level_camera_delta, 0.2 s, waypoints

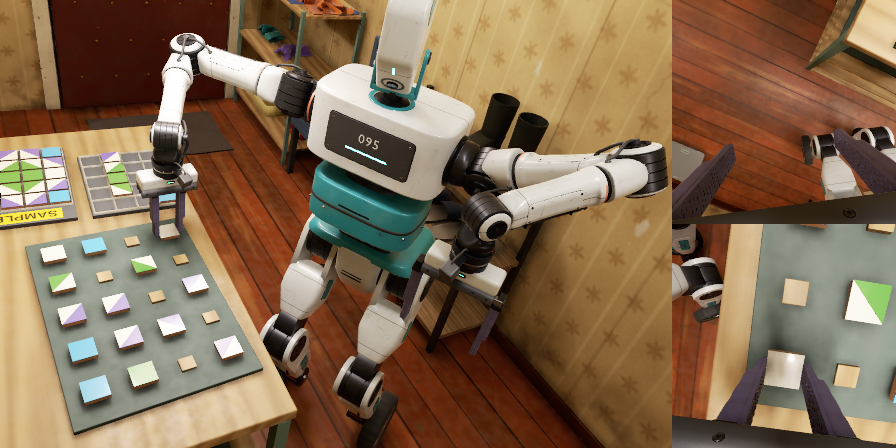R -254 936 1124, 0 100 0, -86 0 -51, 45. L 325 755 728, 0 100 0, -87 0 49, 128. Base. Camera 971, 11 60 79, 98 -17 0

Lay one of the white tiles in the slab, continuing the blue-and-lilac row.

R500499501500500500490 B500500500
